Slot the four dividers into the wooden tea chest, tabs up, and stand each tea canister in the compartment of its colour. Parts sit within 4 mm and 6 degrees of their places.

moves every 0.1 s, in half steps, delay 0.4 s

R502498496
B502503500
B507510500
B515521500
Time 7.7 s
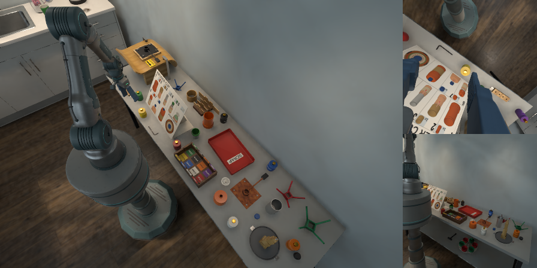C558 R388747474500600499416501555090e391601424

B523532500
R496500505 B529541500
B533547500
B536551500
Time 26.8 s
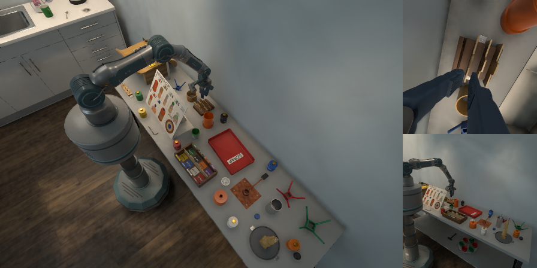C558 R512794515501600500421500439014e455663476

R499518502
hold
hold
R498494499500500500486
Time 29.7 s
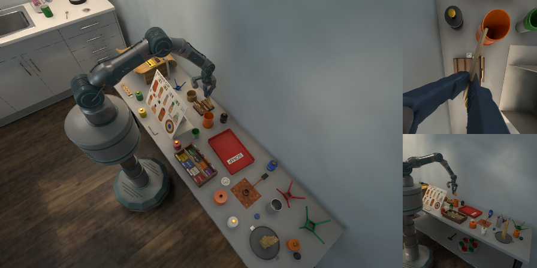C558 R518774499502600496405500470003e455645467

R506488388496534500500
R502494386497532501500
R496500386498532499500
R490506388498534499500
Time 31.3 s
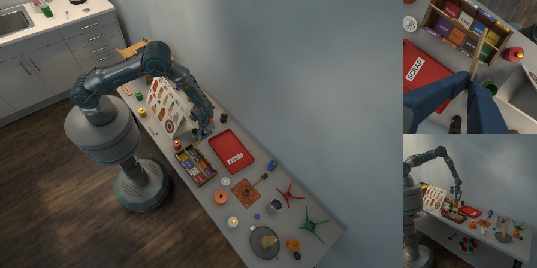C558 R507778414494600493423500563003e461632419

R487522494
hold
hold
hold
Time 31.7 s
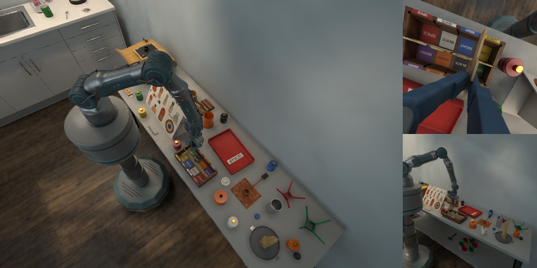C558 R495789403493600494437500578003e463637410

hold
hold
R499498502
hold
hold
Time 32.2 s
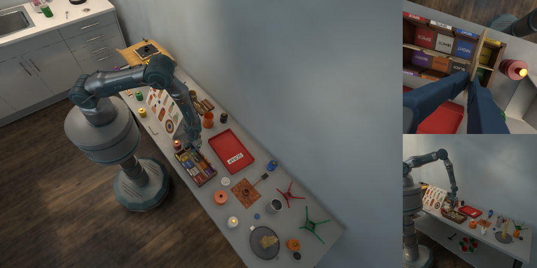C558 R494792402493600494439500580003e464639410

hold
R500508500501500503500
R502522501
R502528501501498503500
R497526501499498502500
R497514501
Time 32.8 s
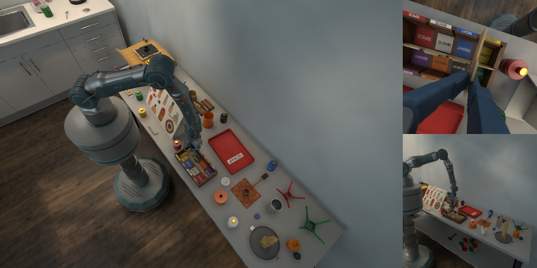C558 R494792402493600494439500579003e464639410

R497506501501500498500
R497502501510500489500
R496506498515500483500
R495518496510500487500
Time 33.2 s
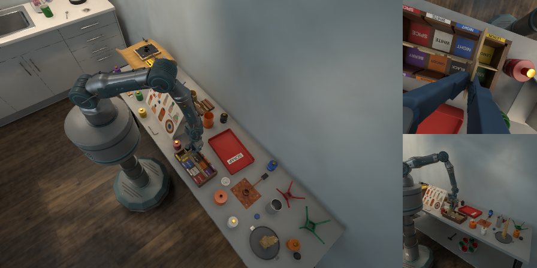C558 R495798403490599494439499579003e466645410

R495532497
R496542500
R497542501
R498526499
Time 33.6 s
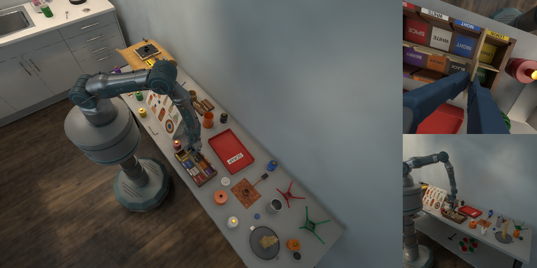C558 R494800403497600499439499579003e466645407

hold
hold
R496498500500500500510
R496498500500500500508
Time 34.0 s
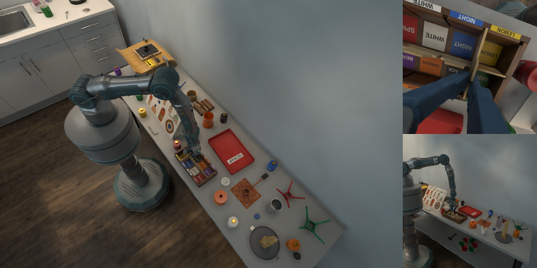C558 R494808403499600501439499579003e468652406

hold
hold
hold
hold
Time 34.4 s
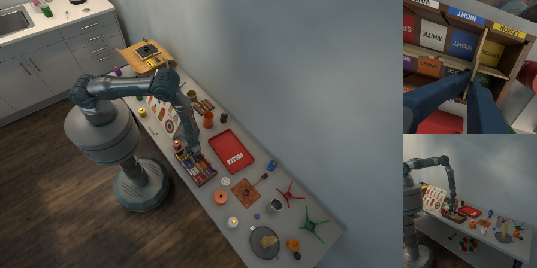C558 R494809402499600501439499579004e468653406

hold
R498498499
hold
hold
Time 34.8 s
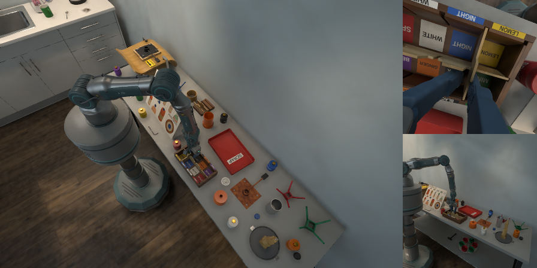C558 R494809403499600501439499579015e468653406

hold
R497472501
R497446501
R499418502500496500500
R501404507500492500500
R514396517501482498500
R523398531501472498500
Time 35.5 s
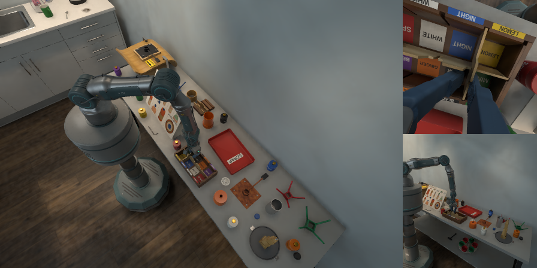C558 R494808403499600501439499579014e468652406

R532408546503464499500
R535420558503462497500
R537434568503462497500
R533444577503462499500
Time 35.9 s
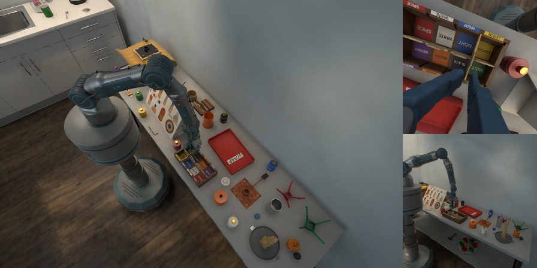C558 R495789404500600501434499575014e462635408

R530454587503462499500
R526462596503462499500
R522472605503462499500
R519480610501462498500
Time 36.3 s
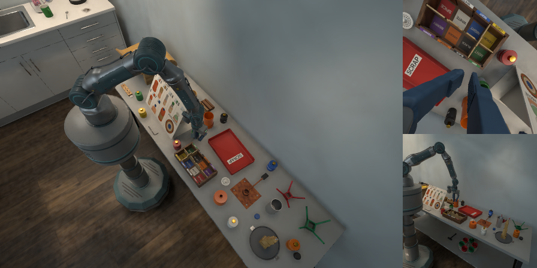C558 R503772416501600502416500555014e456624416

R516490613501462498500
R509498614503462499500
R504506614503464499500
R500512615501464498500
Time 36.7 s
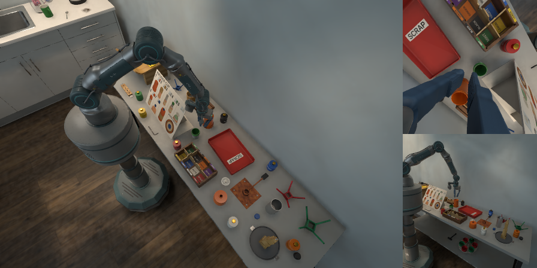C558 R509765435500600504404499530014e455622428

R495520615500464500500
R492524613500464500500
R487532609499464497500
R483538604499462497500
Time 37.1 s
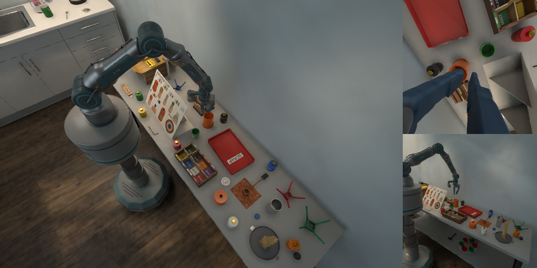C558 R512764459500600504400500503014e455625441

R478546600499462497500
R477552593499462497500
R475562583499464497500
R476568571499466497500
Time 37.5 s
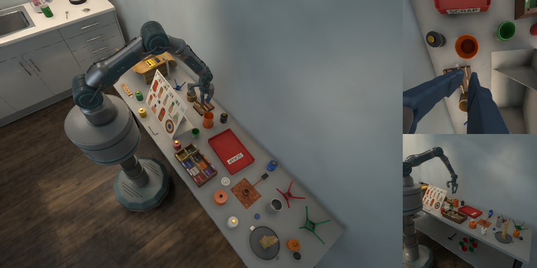C558 R512770483499600503403500476014e454633456

R483562547499474497500
R489548524501484498500
R495524506
hold
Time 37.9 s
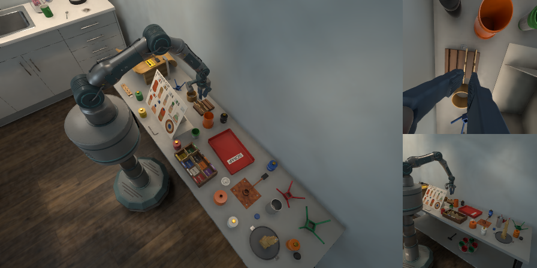C558 R507782503500600501413500451014e454645469

hold
hold
R496520500
R496544500
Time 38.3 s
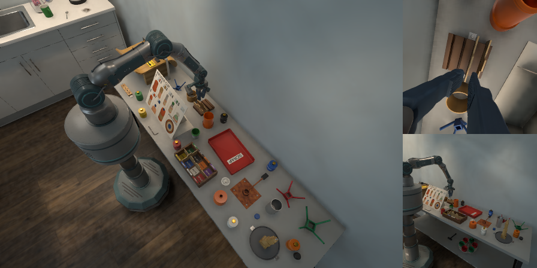C558 R505793510500600500421500439014e454655475

R496562500
R498562499
R498552499
R500536500
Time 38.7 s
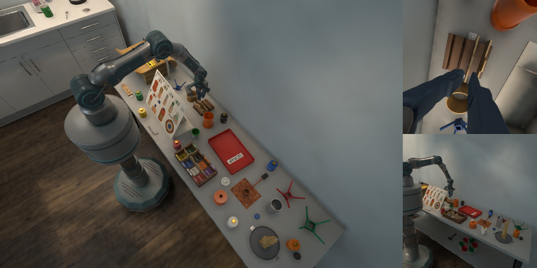C558 R505794510500600501420501440014e454656475

R499518502
hold
hold
R498496499498500499486
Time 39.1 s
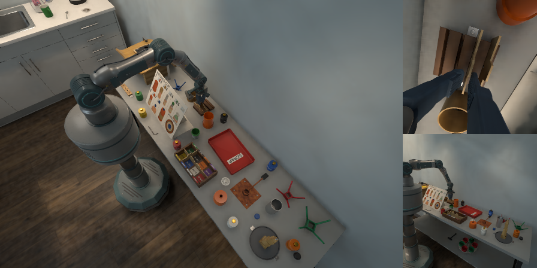C558 R505807510500600500420500440014e456667476

hold
R496496498500500500500
R496496498
hold
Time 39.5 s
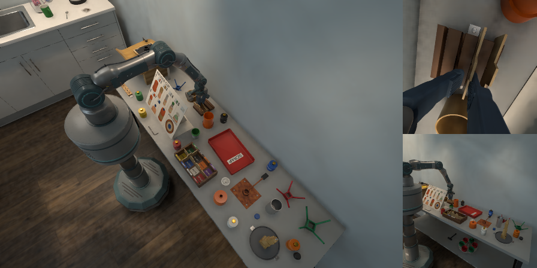C558 R505810510500600500420501440014e456670476

hold
R496474498
R496448498
R495418496500506500500
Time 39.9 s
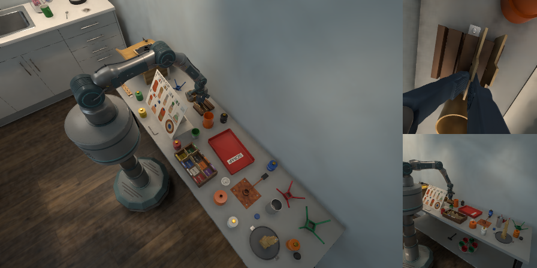C558 R506809510500600500420500440003e456670476

R495400491500512500500
R495390482500520500500
R494390471497526501500
R492398455497532501500
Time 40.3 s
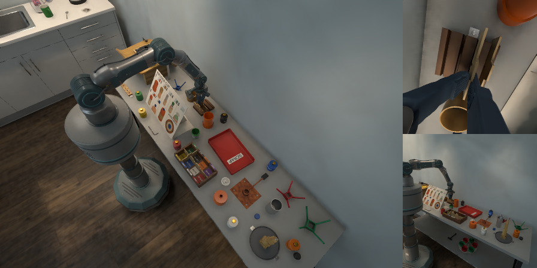C558 R506803510501600500420501440003e455666476

R492408441499536502500
R495422425499538502500
R496434412497538501500
R498450400498536499500
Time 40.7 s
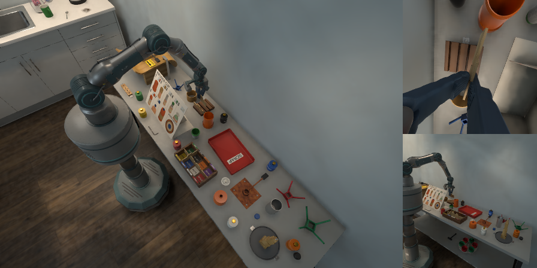C558 R505781505501600500412501453003e452646472

R499462394498536499500
R499472387497534501500
R500480385497534501500
R500488385496532500500
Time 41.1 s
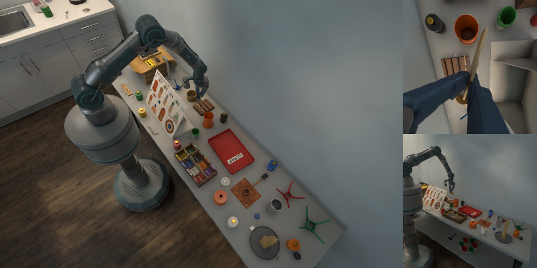C558 R504766489501600499402500479003e449630462

R500494385496532500500
R501498388497532501500
R500504385497532501500
R500512385496532500500
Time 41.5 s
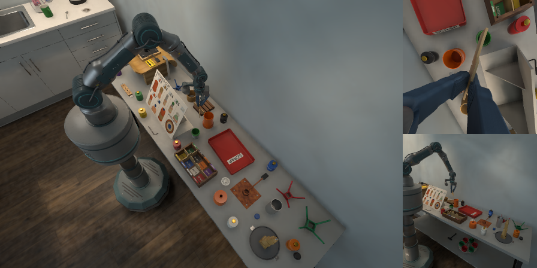C558 R504761466500600498400500504003e449621449

R497518386496532500500
R496524390496532500500
R496528390497532501500
R495536392497534501500
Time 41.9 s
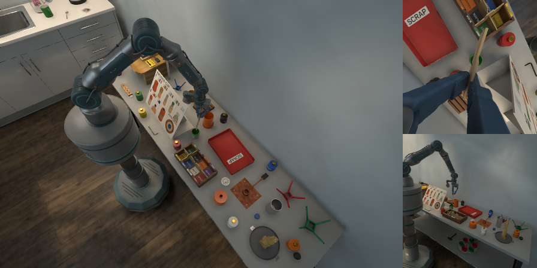C558 R505762442499600497404500527003e451619436

R496542395496534500500
R493550400496534500500
R493556406496536500500
R493568415497536501500
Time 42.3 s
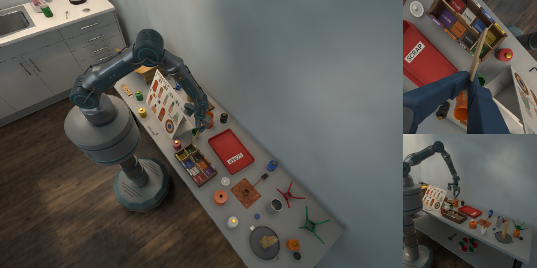C558 R505768419497600496413499549003e455622423

R493572429497532501500
R495564454497522501500
R495546478498512499500
R496524494
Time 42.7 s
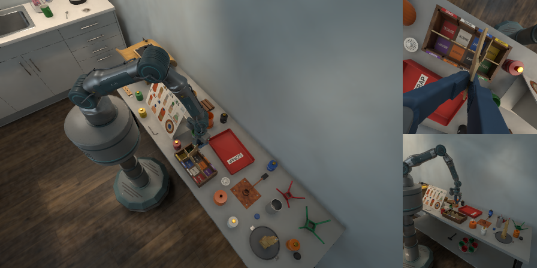C558 R504779399495600495428500570003e460631410

R496506498498502499500
hold
R498496499500500500500
hold
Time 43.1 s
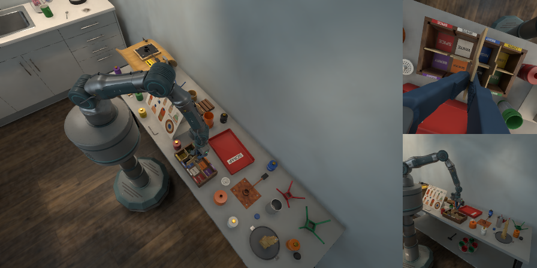C558 R503792390493600495439500579003e464642402

hold
R500510500501500503500
R502524501500500504500
R502530501
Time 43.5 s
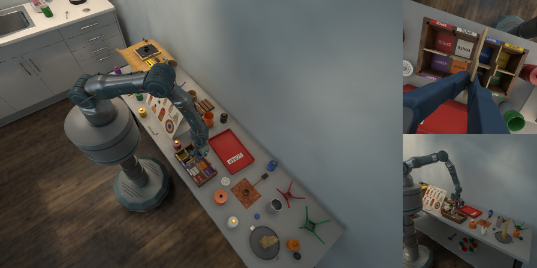C558 R504792390493600494439500579003e465643402

R499526502
R497514501
R497504501501500498500
R497502501509500491500
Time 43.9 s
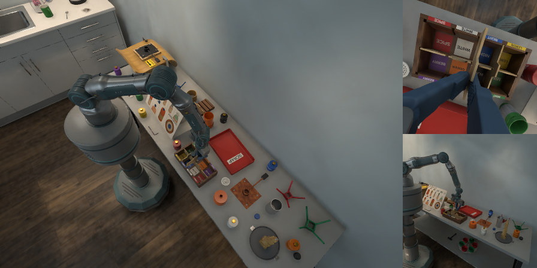C558 R504796390491599494439499579003e466646402

R496508498515500483500
R495518497
R495530497
R497540501
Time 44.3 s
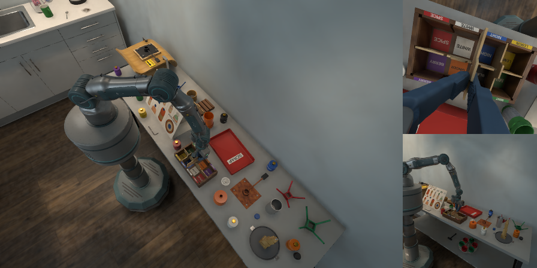C558 R504799391492600495439499579003e467650402

R497542501
R496526500
hold
hold
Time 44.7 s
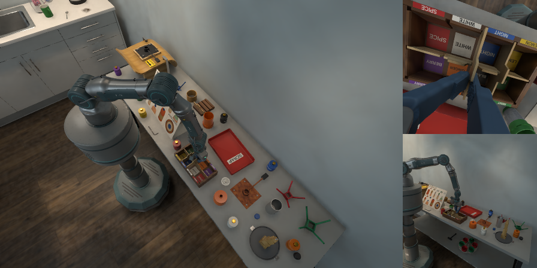C558 R504804390498600501439498579003e467652398

hold
R496498500500500500510
R496498500500500500508
R498498499
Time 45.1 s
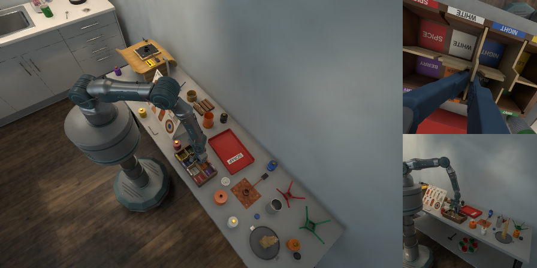C558 R504809390499600501439499579003e468657398

hold
hold
hold
hold
hold
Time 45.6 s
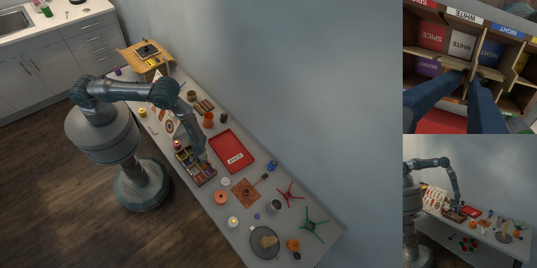C558 R504809390498600500439499579015e468657398

R497472501
R497446503
R500420509501496498500
R504410520500488500500
R519410544500478500500
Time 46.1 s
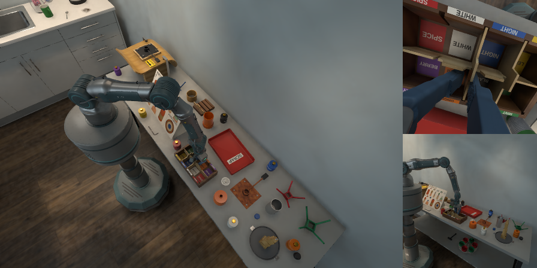C558 R504809390498600501439499579014e468657398

R531420572499470502500
R538432588499466502500
R540440595498466499500
R537448596500466500500
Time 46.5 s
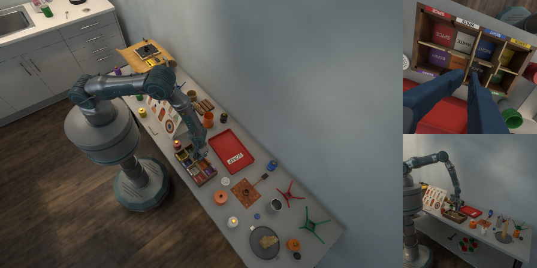C558 R505793393499600500435499576014e465644400

R535452600500466500500
R533458606500466500500
R528464610500466500500
R521472611500466500500
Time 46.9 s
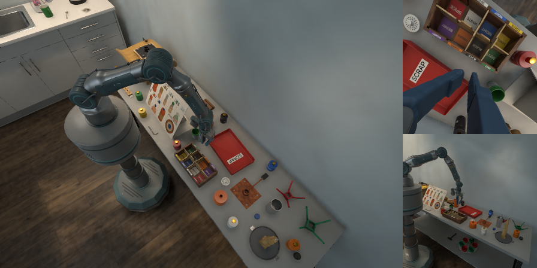C558 R513779412499600499418500558014e462635413

R516478613501464498500
R508486616503464499500
R501494617503464499500
R491502615500464500500
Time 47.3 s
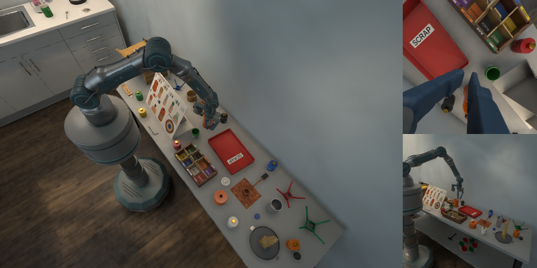C558 R520772434499600498407500536014e461633427

R485508614501462498500
R474518614503462499500
R467524608503462499500
R458528600502462501500
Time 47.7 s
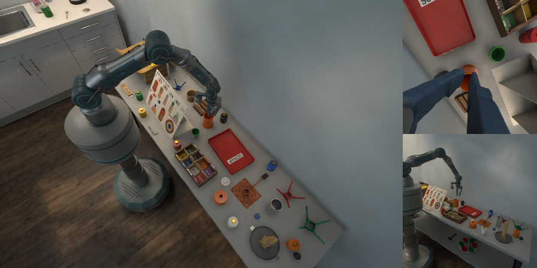C558 R522770458499600498401500510014e460634441

R453532593502460501500
R446534583503460499500
R441538574503462499500
R438544562503462499500
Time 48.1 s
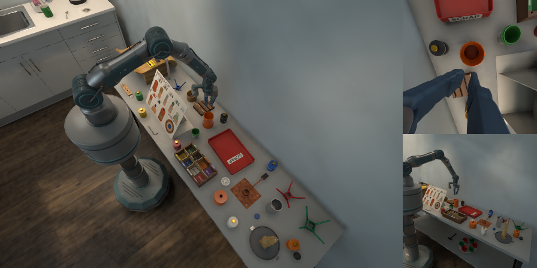C558 R517774482500600498402500482014e458639455

R442548550502464501500
R454548532502472501500
R473542516501482498500
R487524505
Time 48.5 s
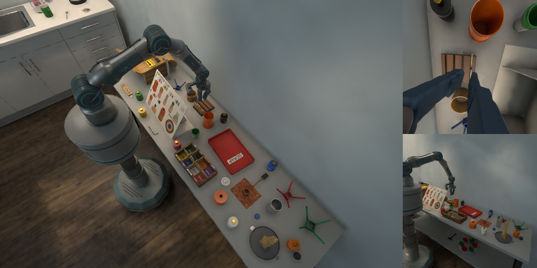C558 R506783499500600499411500455014e454643467

R495506502502498501500
R498496499
R497496497500500500500
hold
